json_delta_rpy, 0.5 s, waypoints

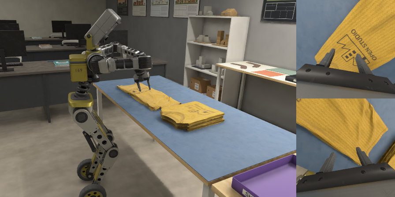R 400 -82 117, 29 1 -96, 86 -44 25, 65. L 475 221 117, 17 11 -98, -68 -70 -20, 65. Base. Camera -118 -1776 646, 29 90 -32, 95 -30 3

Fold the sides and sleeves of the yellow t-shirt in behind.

{"right": {"position": {"x": 3.4, "y": 95.6, "z": -11.4}, "rotation": {"roll": 4.9, "pitch": 6.6, "yaw": -26.2}}, "left": {"position": {"x": 35.1, "y": -55.9, "z": -11.2}, "rotation": {"roll": -3.0, "pitch": 8.0, "yaw": 31.3}}, "base": {"forward": 0.2, "left": 0.0, "turn_left": 0.0}}
